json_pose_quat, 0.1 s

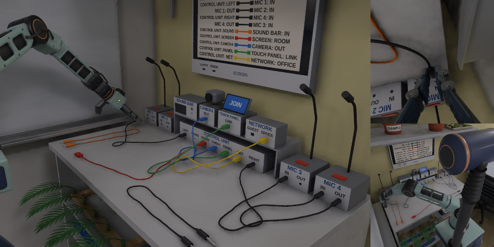R 715 388 856, 69 0 -72, 0 100 0, 13. Base. Camera -6 -883 1309, 59 74 -32, 78 -62 0
{"arm": {"position": [0.715, 0.388, 0.856], "rotation": [0.375, -0.001, 0.927, -0.001], "gripper": 0.013}, "base": [0.000, 0.000, 0.000]}

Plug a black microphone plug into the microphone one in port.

{"arm": {"position": [0.720, 0.388, 0.856], "rotation": [0.374, -0.001, 0.928, 0.001], "gripper": 0.000}}
